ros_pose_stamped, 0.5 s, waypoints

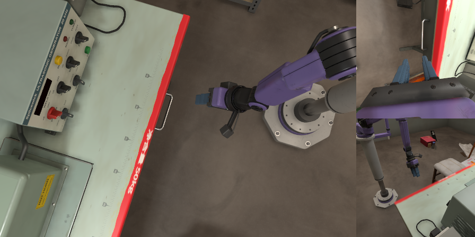R 516 227 145, 53 5 -85, 83 16 53, 35. Camera 543 398 1056, 4 -11 -99, -95 -30 0
pose: {position: {x: 0.5156, y: 0.2269, z: 0.1454}, orientation: {x: 0.617, y: 0.738, z: 0.195, w: 0.194}}
gripper: {position: 0.0354}

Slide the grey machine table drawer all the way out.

pose: {position: {x: 0.5805, y: 0.2820, z: 0.0694}, orientation: {x: 0.648, y: 0.662, z: 0.267, w: 0.264}}
gripper: {position: 0.0284}
